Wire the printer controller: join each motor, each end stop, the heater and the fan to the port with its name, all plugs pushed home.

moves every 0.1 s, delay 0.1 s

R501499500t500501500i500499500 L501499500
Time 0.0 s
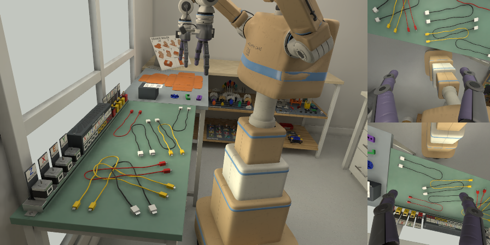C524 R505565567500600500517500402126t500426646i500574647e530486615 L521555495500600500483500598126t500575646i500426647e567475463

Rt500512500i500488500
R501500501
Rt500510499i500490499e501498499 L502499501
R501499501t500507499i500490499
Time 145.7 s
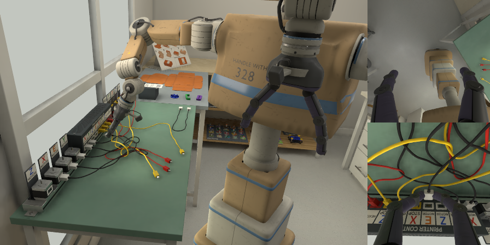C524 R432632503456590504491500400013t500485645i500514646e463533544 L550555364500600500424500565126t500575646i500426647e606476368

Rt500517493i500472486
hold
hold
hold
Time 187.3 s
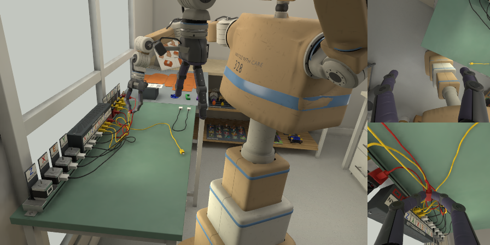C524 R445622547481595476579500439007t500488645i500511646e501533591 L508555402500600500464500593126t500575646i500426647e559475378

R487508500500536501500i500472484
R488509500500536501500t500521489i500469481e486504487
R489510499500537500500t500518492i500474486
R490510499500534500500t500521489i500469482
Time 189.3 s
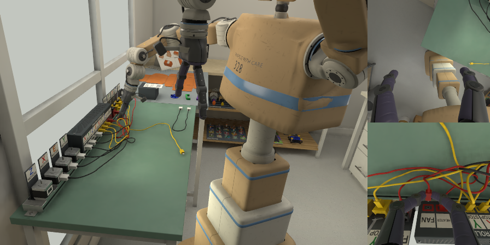C524 R432632548468595502492500400007t500488646i500511646e491539578 L508555401500600500464500593126t500575646i500426647e559476378

R489497500
R493497500
R496498500
hold
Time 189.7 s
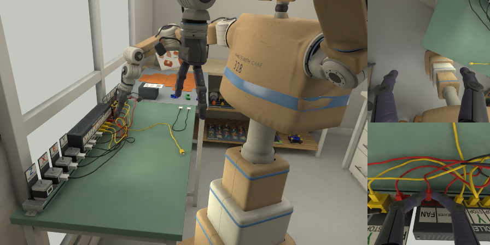C524 R428631549467594502492500400007t500488646i500511646e490539576 L508555401500600500464500593126t500575646i500426647e559476378

R499498499
R499499500
R498499500
R498499500
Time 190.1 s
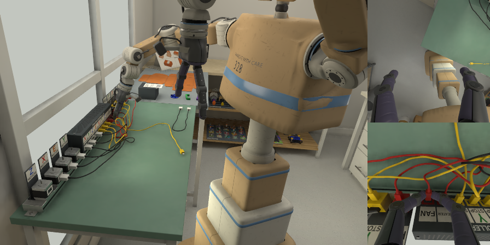C524 R427632549467595502493500400007t500488646i500511646e489539576 L508555401500600500464500593126t500575646i500426647e559476378

R497498500t500520490i500472484
R495498501t500524487i500467479
R493498501t500527484i500462474
R492498500t500530481i500458469
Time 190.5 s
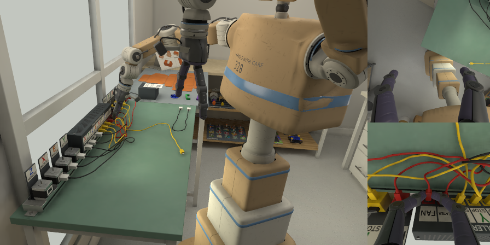C524 R426632549468595502493500400006t500488645i500511646e489540574 L508555401500600500464500593126t500575646i500426647e559476378

R491498501t500533478i500455464
R489498501t500535476i500452459
R488498501t500535475
R491498501
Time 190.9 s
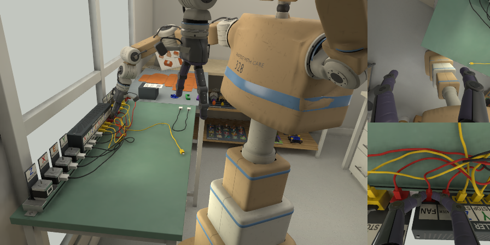C524 R425632549469595502493500400006t500489644i500511645e488540572 L508555401500600500464500593126t500575646i500426647e558476378

hold
hold
R497497500500500501500t500519490i500471484
R501498500t500500501i500499500
R501498500500500500500t500498500i500502500
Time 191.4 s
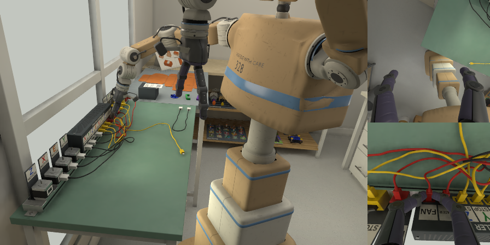C524 R425632549469595502493500400007t500489645i500512646e488540573 L508555401500600500464500593126t500575646i500426647e558476378

R501498499t500496500i500503500
R503495499
R506490499500499501500
R512482496500494501500t500501499i500502500
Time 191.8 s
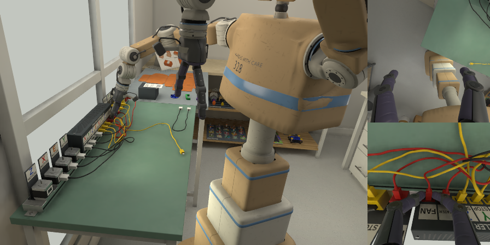C524 R425631549469595502493500400013t500485645i500514646e488539574 L507555402500600500464500593126t500575646i500426647e559476378

R518475491500488501500t500496500i500506500
R528472484500481501500t500495501
R537473477500475501500t500494501
R542479472500471502500i500503501
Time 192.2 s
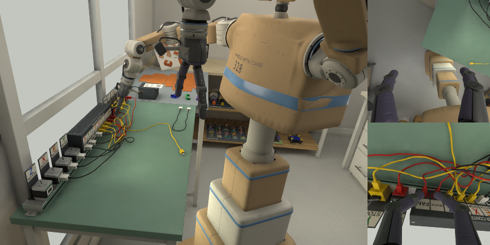C524 R434621544467594495515500401022t500481645i500519646e494534584 L508555402500600500464500593126t500575646i500426647e559476378

R545485469500470502500e514492515
R548490467499469501500
R547494466498469501500
R547497465498469501500
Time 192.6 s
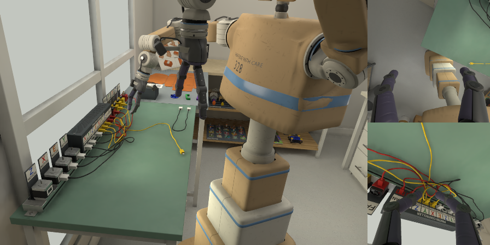C524 R453616532470593481555501417027t500478646i500522647e500532590 L508555401500600500464500593126t500575646i500426647e559476378

R547499465498469501500
R547501465498469500500
R546502466498470500500
R547505465498469500500
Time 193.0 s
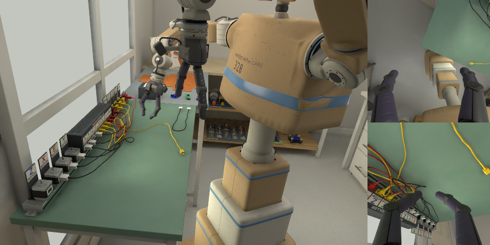C524 R473616518480592467586501449027t500478646i500522647e500534590 L508555402500600500464500593126t500575646i500426647e559476378

R545507465498469500500
R544511467498470500500e483509483
R543514468497471500500
R538518471497472500500
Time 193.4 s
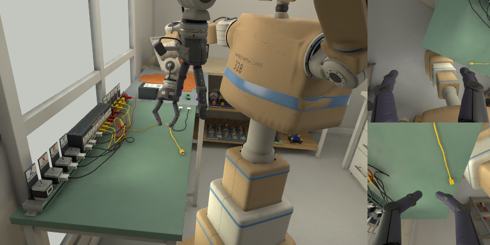C524 R493621504497591459600500492027t500478646i500522647e494538582 L508555401500600500464500593126t500575646i500426647e558475378

R532522475498474500500
R522520483499480500500
R513515490499487500500
R507507496
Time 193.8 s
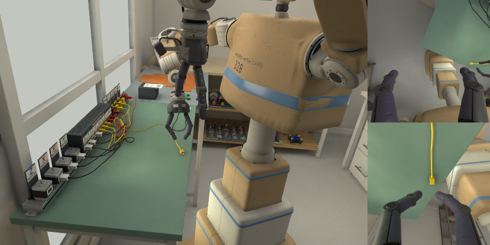C524 R506629495511590458596500526027t500478646i500522647e490546574 L507555401500600500464500593126t500575646i500426647e558475378

hold
R501499500500500500500
hold
R501500499
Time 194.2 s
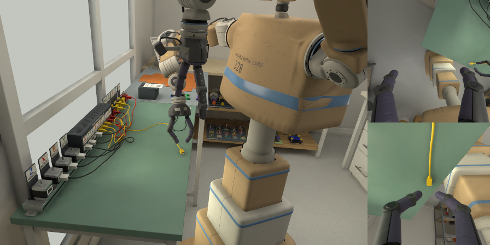C524 R507631494512590458596500529027t500478646i500522647e490546574 L508555402500600500464500593126t500575646i500426647e558475378

R501506499500499500500
R501513500
R502519500
R502523500
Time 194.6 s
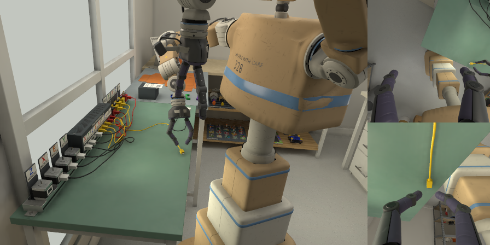C524 R507635494513590458595500530027t500478646i500522647e490549573 L508555401500600500464500593126t500575646i500426647e558475378

R501518500500500500500
R501510500t500504501i500494500
R501504500
Rt500504500
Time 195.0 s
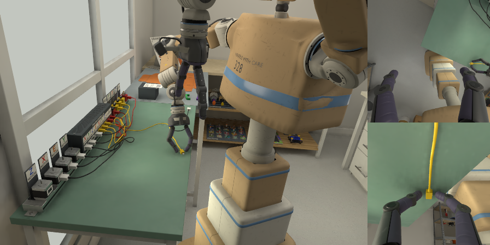C524 R507641494514590458595500530024t500480646i500520647e491552572 L508555402500600500464500593126t500575646i500426647e558475378

Rt500506500i500494500
Ri500494500
Rt500506500i500494500
Rt500506500i500494500
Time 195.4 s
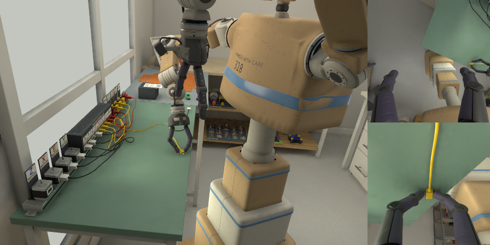C524 R506641494513590458595500530015t500483647i500515647e491552572 L508555401500600500464500593126t500575646i500426647e558476378

Rt500506499i500494499
Rt500503499i500497499
Rt500517492i500477488
Rt500530482i500459472
Rt500539473i500451457
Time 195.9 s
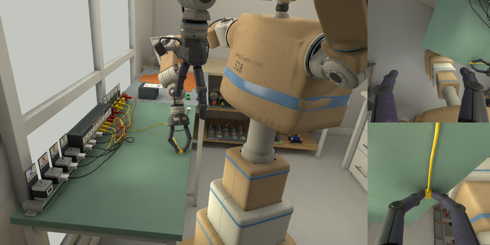C524 R506641494512590458595501530008t500486646i500511646e491552572 L508555401500600500464500593126t500575646i500426647e558475378

R504501501t500537474i500451458
R503497501t500536475
R501491502501501499500i500452459
R494479505500505500500t500534478i500453462e499485507
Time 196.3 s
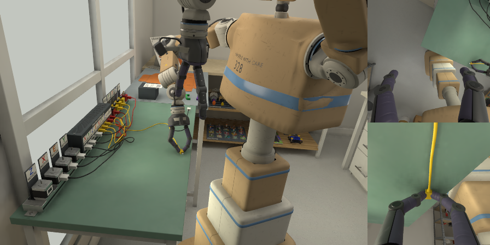C524 R507641495513590458595500530007t500488645i500511646e491552573 L508555401500600500464500593126t500575646i500426647e558475378

R487470512500511500500t500529483i500458470
R478468522500517500500t500523488i500465478
R470470531500522500500t500521490i500468482
R468476539500524500500t500525487i500464477
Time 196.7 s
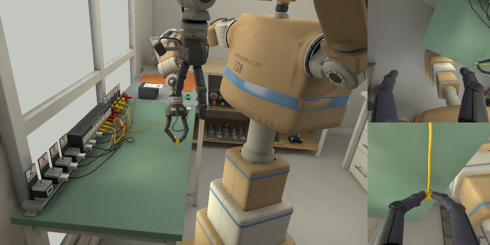C524 R499630501505590456599500511007t500487645i500511646e496542584 L508555401500600500464500593126t500575646i500426647e559476378

R468481544500524500500t500529484i500460472
R470486547500524500500t500532480i500456466
R471489548501524500500t500527485i500461474
R473491548501524500500t500521489i500468481
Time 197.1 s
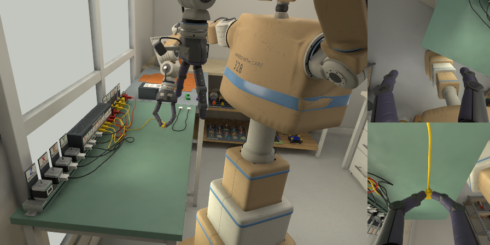C524 R484622520489590457597500475007t500488645i500511646e510534598 L508555402500600500464500593126t500575646i500426647e559476378

R474493550500524500500t500517492i500474486
R475495551500524501500
R477496552501525501500t500518492
R478497554501525500500
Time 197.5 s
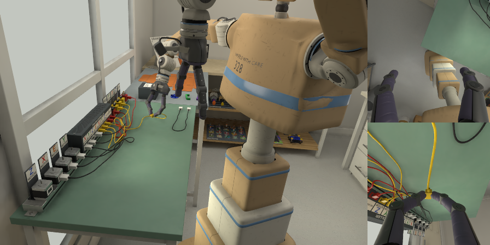C524 R471620542475590464582500442008t500487646i500511646e522530604 L508555402500600500464500593126t500575646i500426647e559476378

R479498553500524500500t500520490i500471483
R480500553500524500500t500518491i500474486
R481502553501524500500e508501502 Le498500502
R482503554501525501500
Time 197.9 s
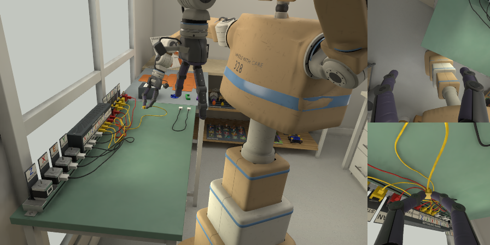C524 R460620565464590475556499417008t500487646i500511646e527529606 L508555402500600500464500593126t500575646i500426647e559476378

R482504554501524501500t500520490i500471484
R484507553501524500500t500524487i500466479
R483510553501525500500t500528484i500462474
R484514549501524500500t500531481i500458469
